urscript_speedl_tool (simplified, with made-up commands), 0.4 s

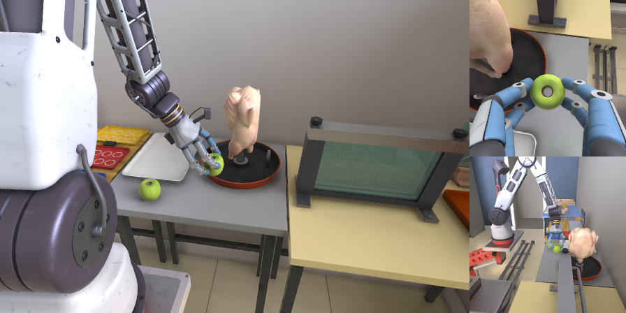R -55 410 603, 56 83 2, 3 0 -100, 43, tips 19 -30 146, 18 29 146, -18 29 146, -18 -28 146. Base. Camera 520, 1 55 84, 100 -3 0

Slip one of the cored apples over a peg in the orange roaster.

speedl(in_tool([0.002, -0.229, -0.071, -0.14, -0.03, 0.20]), a=5)
rq_move(199)
set_thumb([0.000, 0.000, 0.000])
set_index([0.000, 0.000, 0.000])
set_middle([0.000, 0.000, 0.000])
set_ring([0.000, 0.000, 0.000])
set_base([0.000, 0.000, 0.000])
